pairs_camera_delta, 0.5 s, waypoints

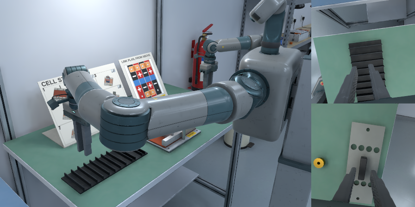R 307 -83 1685, 0 92 40, 65 -30 70, 36. L -243 157 967, 0 92 40, -76 -26 60, 28. Base. Camera 1510, 1 -92 -40

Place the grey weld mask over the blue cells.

R: position x=-4 y=+41 z=+17 | L: position x=+0 y=+0 z=+0 | base forward=+0 left=+0 turn_left=+0.0
